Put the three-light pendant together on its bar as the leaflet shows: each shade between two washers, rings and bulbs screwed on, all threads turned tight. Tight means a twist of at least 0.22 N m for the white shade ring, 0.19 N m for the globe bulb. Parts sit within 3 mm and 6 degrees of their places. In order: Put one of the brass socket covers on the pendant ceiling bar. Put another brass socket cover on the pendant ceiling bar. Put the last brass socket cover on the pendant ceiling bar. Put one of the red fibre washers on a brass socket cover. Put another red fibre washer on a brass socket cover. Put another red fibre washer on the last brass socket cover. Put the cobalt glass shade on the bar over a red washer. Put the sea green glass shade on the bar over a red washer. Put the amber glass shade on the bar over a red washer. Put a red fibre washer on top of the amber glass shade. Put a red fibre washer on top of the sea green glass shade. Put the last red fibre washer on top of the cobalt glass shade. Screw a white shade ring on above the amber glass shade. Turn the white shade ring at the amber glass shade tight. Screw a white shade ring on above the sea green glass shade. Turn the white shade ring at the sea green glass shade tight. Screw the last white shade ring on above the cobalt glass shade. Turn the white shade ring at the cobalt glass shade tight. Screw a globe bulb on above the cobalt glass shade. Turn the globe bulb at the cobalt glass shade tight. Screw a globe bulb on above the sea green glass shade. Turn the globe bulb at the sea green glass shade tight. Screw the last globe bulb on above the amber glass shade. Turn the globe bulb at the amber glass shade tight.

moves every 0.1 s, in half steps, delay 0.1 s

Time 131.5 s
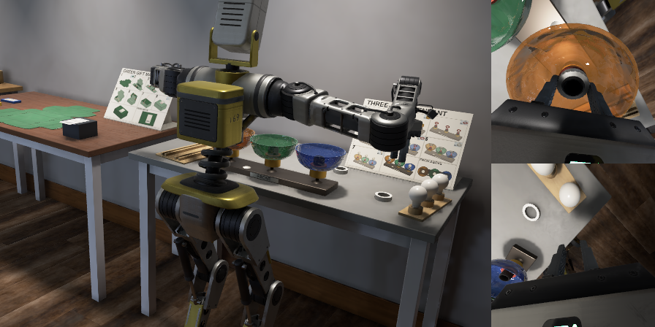C518 R621603594500600500534500406028e591566531 L494624701500600500400500501055e424567717

L500500500500614498500
L500500500500616500500e498492502
L500500500500614500500
L500500500500614500500
L500500500498616500500
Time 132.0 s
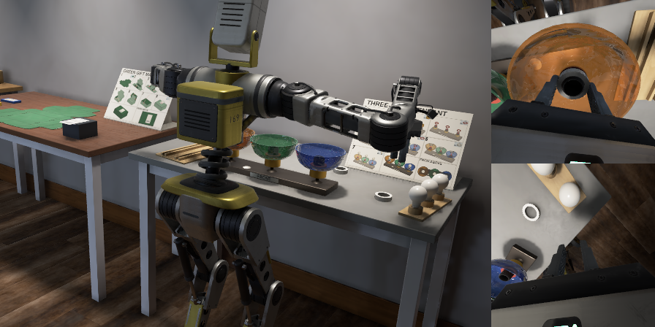C518 R621603594500600500534500406028e591566531 L494624701500600500452500588055e424566717

L500500500498616500500e502494500
L500500500498614500500
L500500500498614500500
L500500500498614500500
L500500500498614500500e502492500
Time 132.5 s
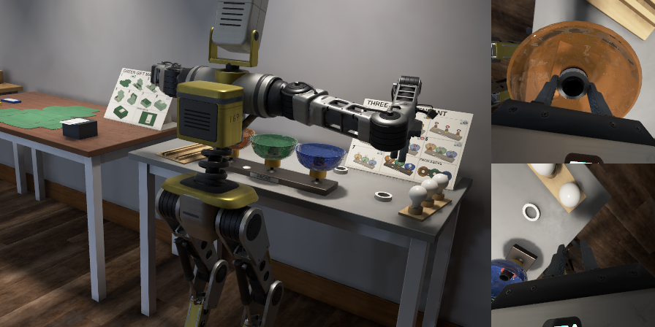C518 R621603594500600500534500406028e591566531 L494624701500600500554500584055e424565718

L500500500498614500500
L500500500500616500500
L500500500500616500500
L500500500500614500500
L500500500500614500500e504490501
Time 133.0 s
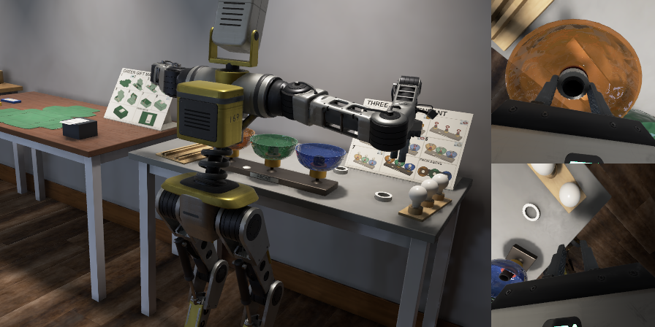C518 R621603594500600500534500406028e591566531 L494625701500600500600500503055e424564718

L500500500500614500500
L500500500500616500500
L500500500500616500500
L500500500500606500500
L500500500500566500500
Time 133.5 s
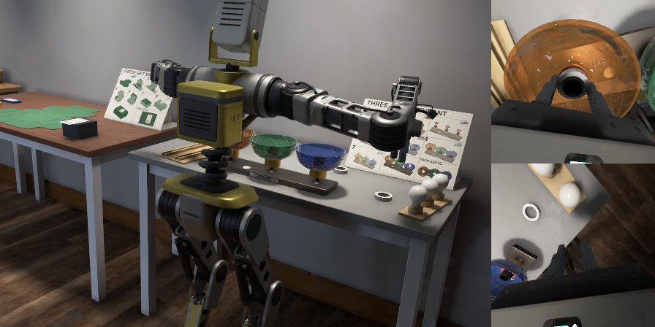C518 R621603594500600500534500406028e591566531 L494625701500600500550500414055e424563718

L500500500500524500500
hold
hold
L500500500500500500511
hold
hold
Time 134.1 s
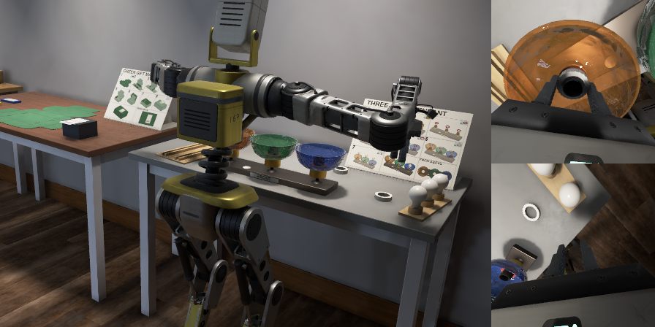C518 R621603594500600500534500406028e591566531 L494625701500600500523500403055e424563718

hold
L500500500500492500500
L500500500500452500500e502496500
L500500500500410500500
L500500500500390500500
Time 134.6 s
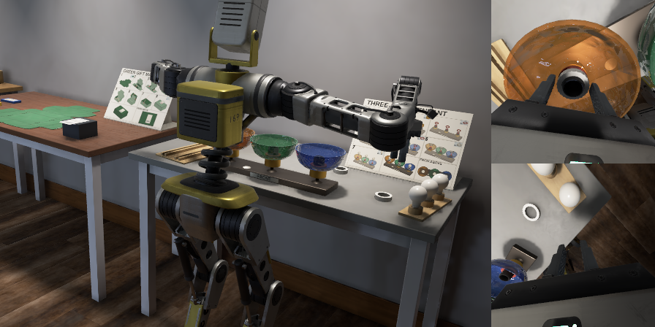C518 R621603594500600500534500406028e591566531 L494625701500600500537500407066e424563718

L500500500500386500500
L500500500500386502500e506502501
L500500500500386502500
L500500500500386500500
L500500500500386500500e498500500
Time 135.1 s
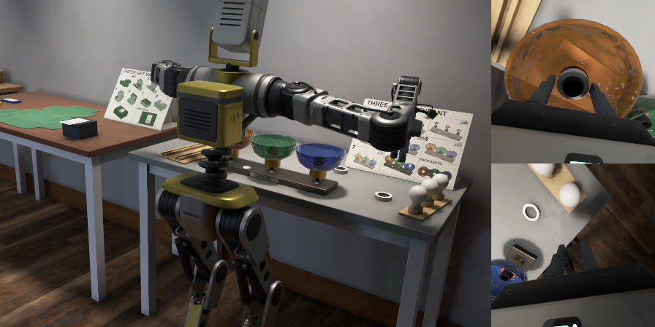C518 R621603594500600500534500406028e591566531 L494625701499600500599501486066e425564718

L500500500500386500500
L502500500500384500500
L500500500500384502500
L500500500500386502500
L500500500500386500500e498498500
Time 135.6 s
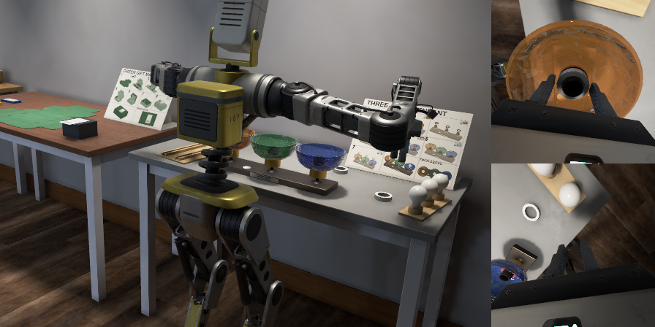C518 R621603594500600500534500406028e591566531 L494625701500600500559501580066e424565717

L500500500500386500500
L500500500500386500500
L500500500500386500500
L500500500500386500500
L500500500500384500500e498500500
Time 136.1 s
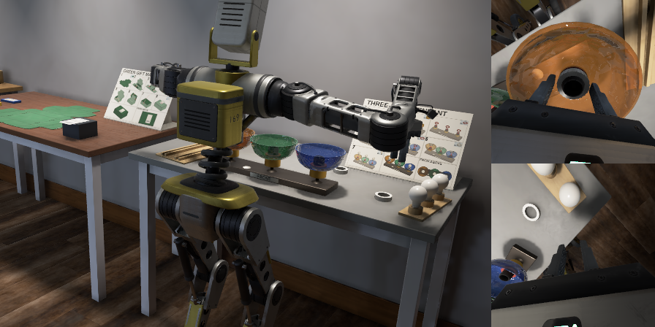C518 R621603594500600500534500406028e591566531 L494625701500600500468500595066e424566717

L500500500500384500500
L500498500500386500500
L500500500500386500500
L500500500500394500483e500502500
L500500500500434500500
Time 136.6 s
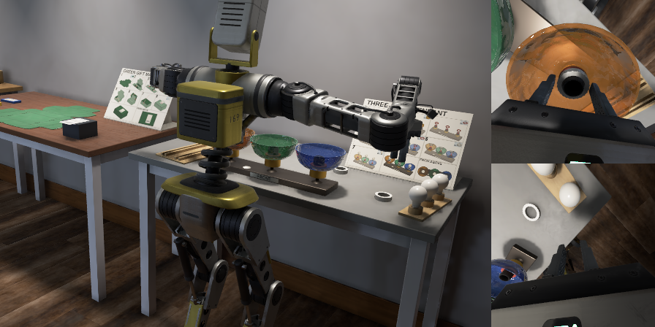C518 R621603594500600500534500406028e591566531 L494624702501600500400501507066e424567717

L500500500500476500500
hold
L500500500500508500500
L500500500500548500494
L500500500500590500500
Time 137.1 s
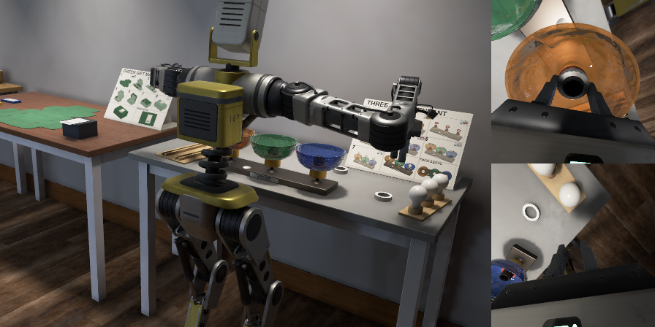C518 R621603594500600500534500406028e591566531 L494625701500600500402500479054e424567717

L500500500500610500500
L500500500500614500500e504492501
L500500500500614500500
L500500500500614500500
L500500500500616500500
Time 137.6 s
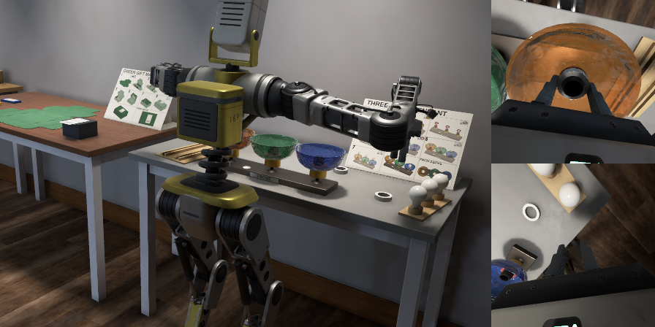C518 R621603594500600500534500406028e591566531 L494625701500600500427500568054e424566717

L500500500500616500500e504492501
L500500500500614500500
L500500500500614500500
L500500500500614500500
L500500500500616500500
